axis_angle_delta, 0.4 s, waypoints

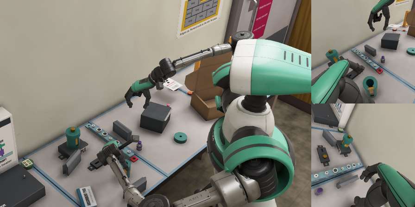R 357 -404 174, 0 0 -100, 100 -9 0, 45, tips 15 17 124, 24 77 125, 6 77 125, -10 40 66, -21 39 59. L 398 -127 111, -38 -25 -89, -47 88 -5, 81, tips 15 -1 125, 23 -99 126, 6 -95 125, -10 -40 66, -21 -39 59. Base. Camera 345 1024 1220, -3 -81 -58, -100 -3 9

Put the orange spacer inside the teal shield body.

right position: -2.5 -4.1 0.7; rotation: -0.04 0.03 -1.00 16.8; gripper: 4.6; thumb: 0.0 -0.1 0.0; index: 0.0 0.0 0.0; middle: 0.0 0.0 0.0; ring: 0.0 0.0 0.0; little: 0.0 0.0 0.0
left position: 0.7 0.5 0.0; rotation: -0.41 0.77 0.48 16.7; gripper: 6.6; thumb: 0.0 -1.5 0.1; index: 0.0 0.3 0.1; middle: 0.0 0.8 0.0; ring: 0.0 0.0 -0.3; little: 0.0 0.0 -0.3
base: 0.0 0.0 0.0
